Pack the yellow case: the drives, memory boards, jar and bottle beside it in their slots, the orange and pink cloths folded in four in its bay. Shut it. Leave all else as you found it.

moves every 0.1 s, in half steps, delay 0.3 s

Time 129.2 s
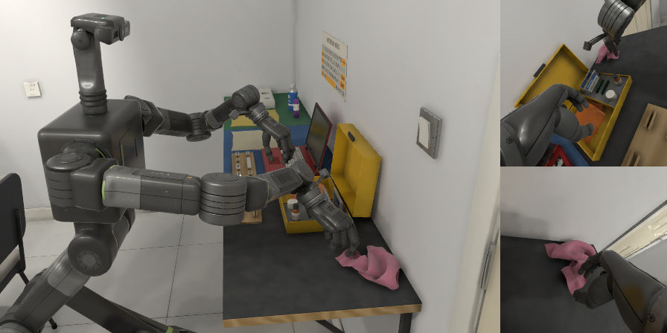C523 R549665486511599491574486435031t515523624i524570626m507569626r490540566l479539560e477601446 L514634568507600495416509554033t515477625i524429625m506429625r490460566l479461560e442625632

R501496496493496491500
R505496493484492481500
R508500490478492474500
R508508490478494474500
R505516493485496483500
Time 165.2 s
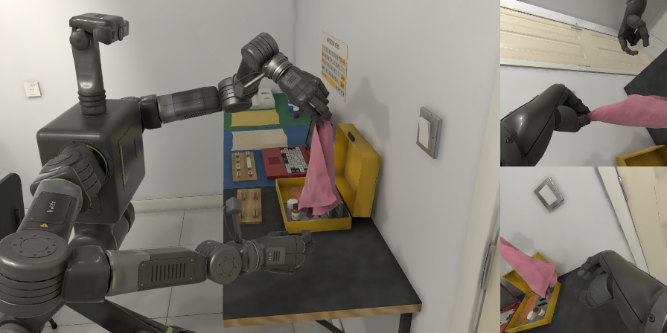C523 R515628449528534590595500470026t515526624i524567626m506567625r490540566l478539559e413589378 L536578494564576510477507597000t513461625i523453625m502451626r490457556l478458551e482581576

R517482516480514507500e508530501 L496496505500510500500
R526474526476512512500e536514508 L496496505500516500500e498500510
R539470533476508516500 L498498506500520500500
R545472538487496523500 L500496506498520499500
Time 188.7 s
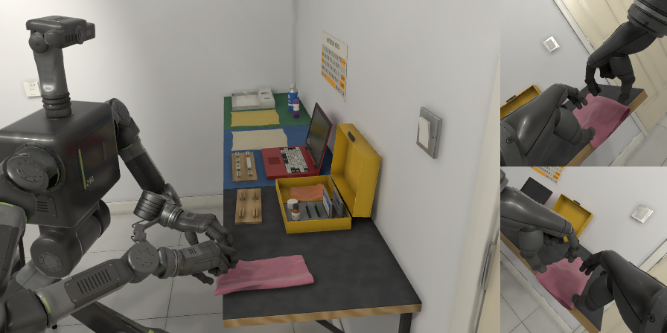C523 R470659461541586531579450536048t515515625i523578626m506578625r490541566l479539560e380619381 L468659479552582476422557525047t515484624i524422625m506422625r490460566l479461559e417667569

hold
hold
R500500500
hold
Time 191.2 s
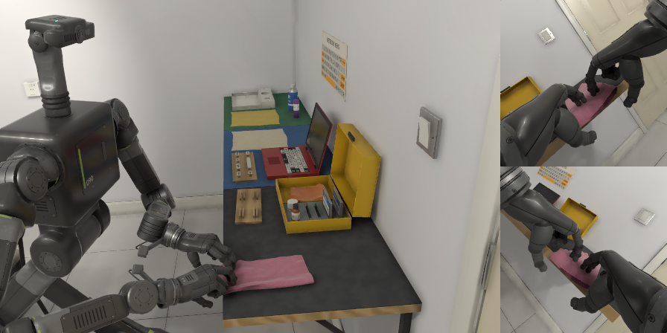C523 R470675462547582533572442539062t514508625i523585626m506585625r490541566l479539560e369637389 L469675480553582477422557524061t515491624i524415625m506414625r490460566l479461559e412669573

R507488503t500505500i500497500m500497500r500500499 L506490502t500493500i500503500m500502500r500500499l500500499e512496498
R504486501t500501500i500498500r500499500l501500500 L502484501t500498500r499500500l500501500
R502486501t500504500i500495500m500495500 L502486501t500495500i500505500m500507500l500500501
R501488503t500504500i500495500m500495500 L502488501t500496500i500505500m500505500r500500501l500500501
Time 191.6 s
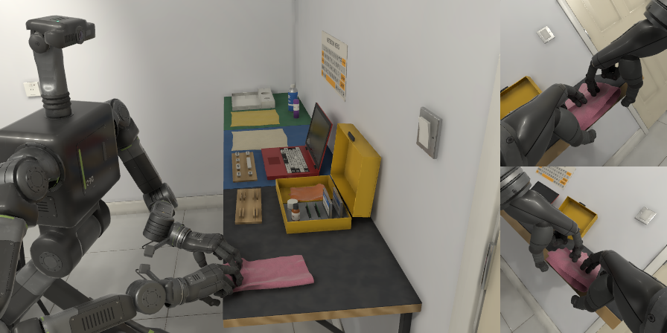C523 R473675462547582533572442539056t515512625i523583625m506583625r490540566l478539559e372638390 L473675480552582477422557524057t515489624i524418625m506416625r490460566l479461559e413669573

R499488502i500493500m500495500 L501490503i500505500m500506500
R502488501t500504500m500495500r500501500 L501488503t500497500i500505500m500504500
R502488501t500504500i500495500m500495500 L501488503t500495500i500505500m500506500
R499484502t500504500i500495500m500495500 L499484502t500497500i500505500
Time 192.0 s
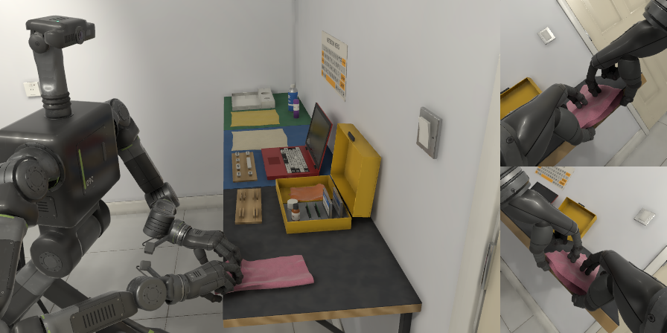C523 R474673462547582533572442539047t515516625i523578625m506578625r490540566l479539559e373637389 L473673480553582477422557524046t515483624i524423625m506422625r490460566l479461560e415668573

R497480501t500499500i500495500m500495500 L497480501t500495500i500505500m500506500
R497482501i500495500m500495500 L497482501t500492500i500505500
R497488501i500495500m500495500 L497488501t500497500i500505500m500504500
R499494502t500503500i501500500m500499500 L499494502t500497500m500504500
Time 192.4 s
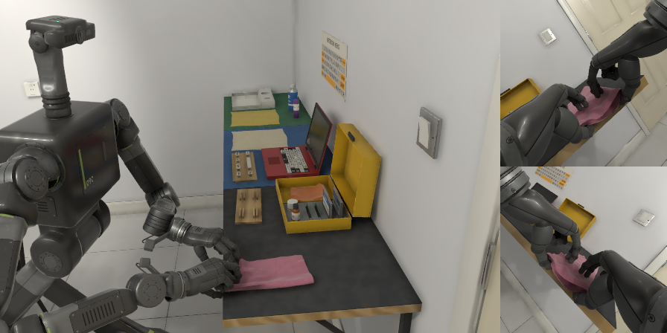C523 R474670462547582533572443539036t515520625i523572625m506572625r490540566l479539559e373636389 L473670480552582477422557524035t515479624i524429625m506428625r490460566l479461560e415668573

R499496502t500510499i500498500m500498499r500500499l500500499 Lt500499500i500501500m501500500
Rt500506500i500498500m500498500r500499500l500500501 Lt500493499i500503499m500502499r500500499l500500499
Rt500506500i500495500m500495500r500499500l500500501 Lt500497500i500503500m500504500r499500500
Rt500504500i500495500r500500501 Lt500497500i500504500r499500500
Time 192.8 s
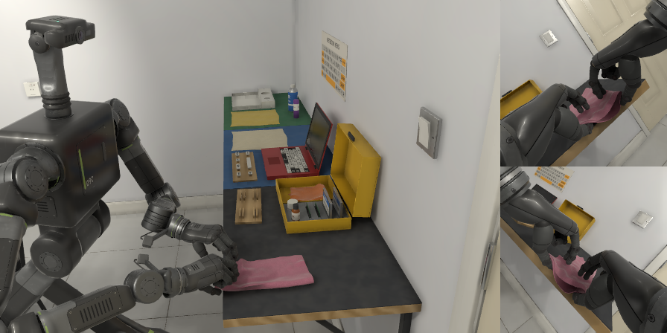C523 R473668462547582533572442539032t515519625i524566625m506566625r490540566l479539559e373635388 L472668480553582477422557524025t515474624i524435625m506434625r490460566l479461560e416668572

Rt500505500i500495500m500495500 Lt500498501i500503501m500503501r500500501l501500500
Rt500505500i500495500m500495500 Lt500497500i500505500m500504500r501500500
Rt500505500i500495500m500495500 Lt500496500i500505500m500505500
Rt499505500i500495500m500495500 Lt500495500i500506500m500505500
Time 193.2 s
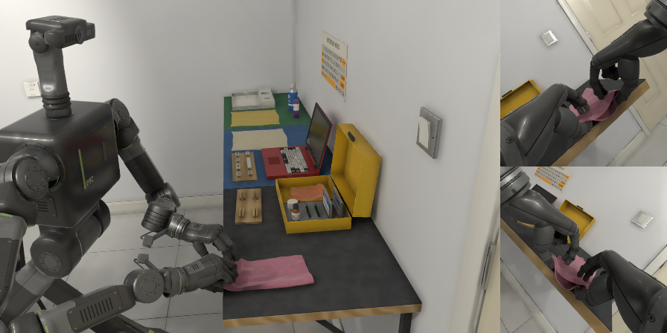C523 R473668462547582533572442539020t515528625i524562625m506562625r490540566l479539560e373635388 L472668480553582477422557524017t515470624i524438625m506437625r490460566l478461559e416668572

Rt499505500i500494500m500495500 Li500505500m500505500
Rt500505500i500494500m500495500 Lt500496500i500506500m500505500
Rt500505500i500494500m500495500 Lt500495500i500506499m500505500
Rt500505500i500494499m500495500 Li500507499m500505500
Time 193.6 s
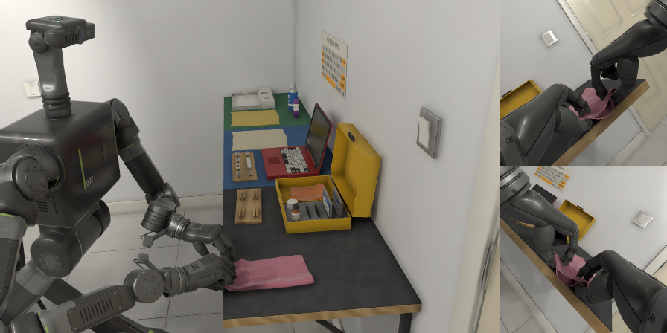C523 R473668462547582533572442539007t515534625i524556626m506556625r490540567l479539560e373635388 L472668480553582477422557524007t515465624i524444626m506442625r491460566l479461559e416668572

Rt500506500m500494500 Lt500494500m500505500
Rt500508499m500495499 Lt500492499m500506499
Rt501511497i498495498m499495497r500500499l500500499 Lt500489497i498505499m500505498
Rt502518494i496491497m499491495r500500497l501500497 Lt501481494i497508497m499509495r499500497l500500498
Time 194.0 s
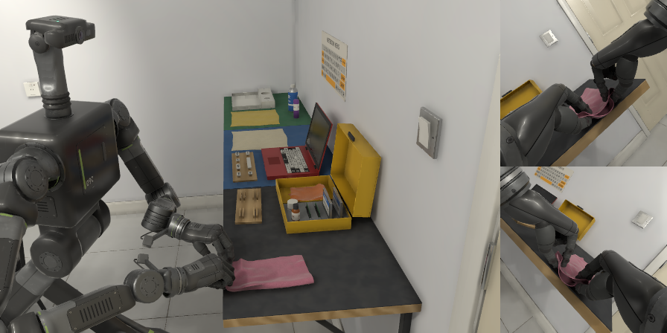C523 R473668462547582533572442539000t515537625i525550626m506551626r490540567l479539560e373635388 L472668480553582477422557524000t515463625i525449626m506447626r491460566l479461559e416668572

Rt503523491i496489495m499489493 Lt502476491i496511496m498511494
Rr500500497l501500497 Lr500500497l501500497
Rr500500497l501500497 Lr500500497
Rr500500497 Ll501499498
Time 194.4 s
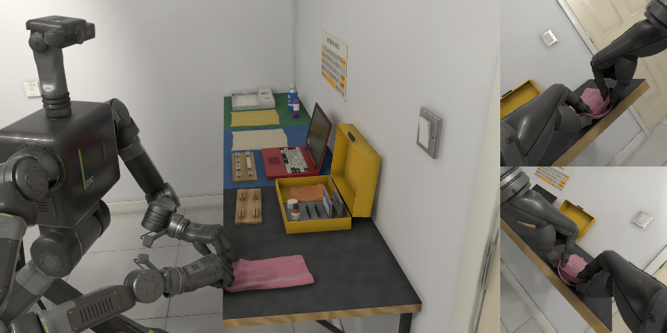C523 R473668462547582533572442539000t514538626i524549625m507550627r490540565l479539558e373635388 L472668480553582477422557524000t515462626i525451625m507448627r490460564l479461558e416668572

Ri495492496r500500497l500500498 Lr500500497l500500498
Rr500500497l500500498 Ll500500498
R501494503497500503500l500500498 L501494503r500499497l500500498
R506488502494500509500i495490496r500501498l500501498 L502488501l500499498
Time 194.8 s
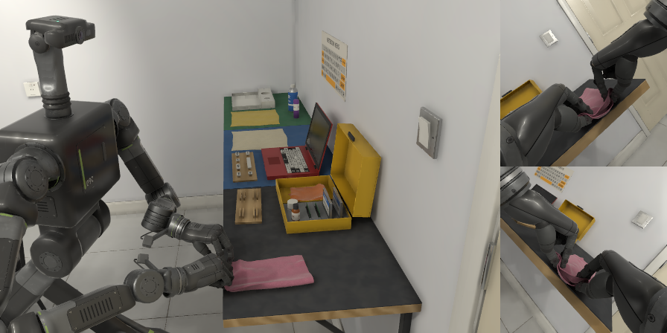C523 R473668462547582533572442539000t515538626i526548625m509551627r490540561l479539555e373635388 L472668480553582477422557524000t515461625i526452625m504450626r490460561l479460555e416668572

R511474504488500519500 L506476502r500499498l500499498
R516460504481498531500r500501498l500501499 L510464502r500499498
R519444506478498539500r499501499l500501499 L514446503499500502500l500499499e528488483
R523432507478498539500 L517434505500502506500r499499499l500499499e539482479
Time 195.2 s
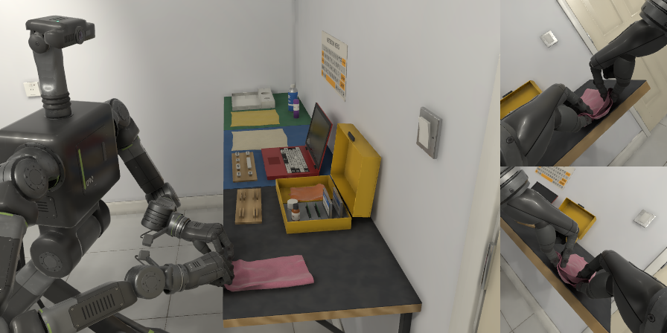C523 R474667462544584531574446540000t515539625i524549625m509551626r490540558l479540552e374634387 L473667480553582477422557524000t515461625i526452625m504450626r490459558l479460553e416668572

R523418512481498531500r500501499l500501499 L524420510500504515500r499499499e551476471
R524402514487498521500r500502499 L530404512500508528500r500499499e561466460
R524396514494498510500 L532394513499512534500r500499499e586446459
R525394512 L529392514500514539500e612418474
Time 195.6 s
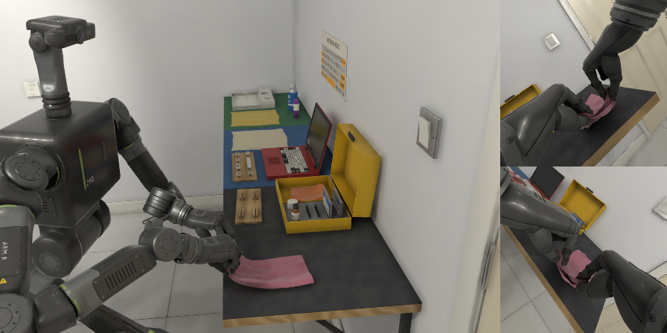C523 R477656462522596519583471547000t514539625i524549625m509551626r490541557l478541551e390624385 L475656480550583476420555525000t515461625i526451625m504450626r490458556l478459551e421666569

R525396519 L527394519500512537500e621398495
R523392529 L527390530499512534500e615382514
R519394544 L521394543500510528500e597382537
R513402559 L515400560500506517500e577388559
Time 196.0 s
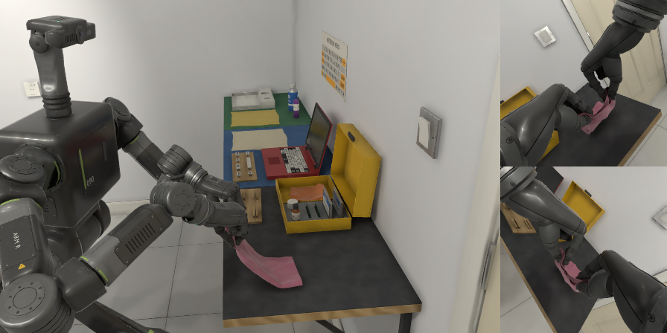C523 R482637465515598515585479549000t514539625i524549625m509551626r490543556l478542551e403617388 L481637482528592473412535531000t515461625i526451625m504450626r490457556l478459551e437656562

R510408571 L508406570499502508500e556404566
R507416574 L504416575e538418567
R504430564 L502430564499502502500e525428566
R501450546 L501450546e515438558
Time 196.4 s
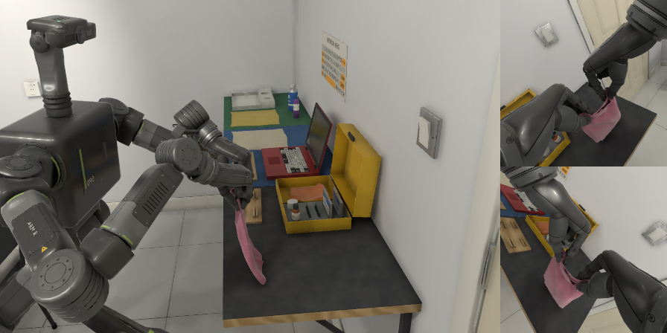C523 R485617474515598515585479549000t514539625i524549625m509551626r490543556l478542551e417609394 L485617491512595472409521535000t515461625i526451625m504450626r490457556l478459551e457633569

R500472526 L500470526e508456540
R498488510
hold
hold
